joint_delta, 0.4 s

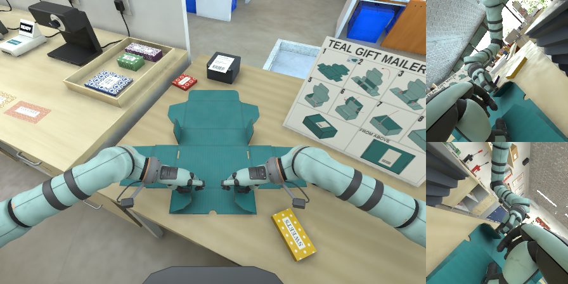R joints 33 50 -44 115 109 -52 -37, 365 -52 40, 0 41 -91, 0 91 41, 12, tips 14 22 89, 14 57 91, 5 37 57. L joints 33 50 -44 115 109 -53 -37, 364 51 40, -1 -41 -91, 0 91 -41, 7, tips 14 -26 88, 15 -55 89, 6 -36 57. Torso joints 229. Base. Head 0 45. Camera 146 0 545, 60 0 -80, 0 -100 0

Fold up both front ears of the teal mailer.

R505482477482463502512502t500497502i500501501m500500505 L503481479480466502503511t499509503i499496503m500500505
